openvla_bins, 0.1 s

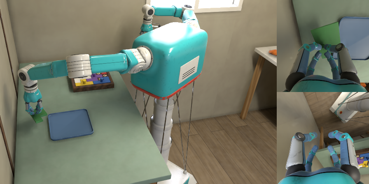R 52 -362 2036, -6 84 54, -72 34 -60, 44, tips 0 -29 123, 28 0 123, 0 29 123, -29 0 123. L -508 94 1422, -6 83 55, 41 -48 78, 14, tips 0 14 121, 13 0 121, 0 -14 121, -14 0 121. Base. Camera 993, 6 -83 -55

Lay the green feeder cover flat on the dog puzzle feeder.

128 128 128 128 128 128 89 128 128 128 128 128 128 128 128 128 128 128 128 126 113 145 129 131 130 0 128 128 128 128 128 128 128 128 128 128 128 128 128 128 128
